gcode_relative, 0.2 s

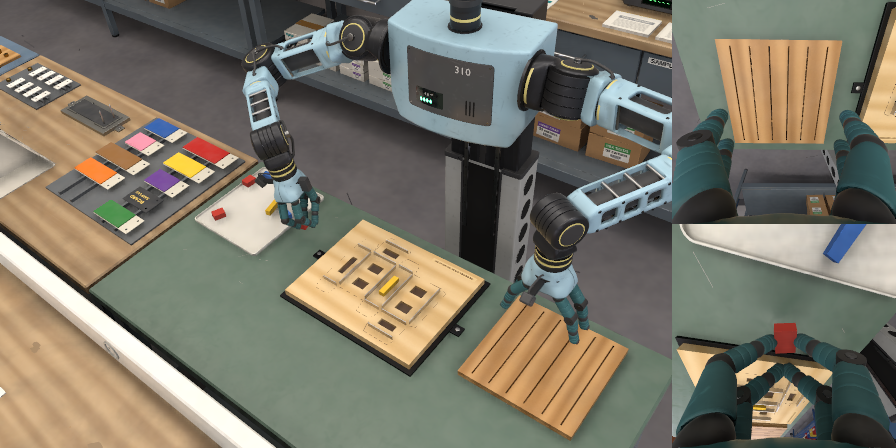R 368 -225 70, -5 25 -97, -99 -15 1, 15, tips 18 -14 129, 19 17 130, -19 4 130, -19 -5 130. L 414 355 153, 0 0 -100, -8 -100 0, 112, tips 18 66 131, 19 -66 131, -19 -66 131, -19 66 131. Base. Camera 1202 594 1124, -55 -48 -68, -58 81 -10

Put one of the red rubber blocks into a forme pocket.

T1 G91 G1 X11.4 Y48.6 Z0.9 A0.0 B-0.3 C-2.0 S0.4
T2 G91 G1 X0.2 Y0.3 Z-0.2
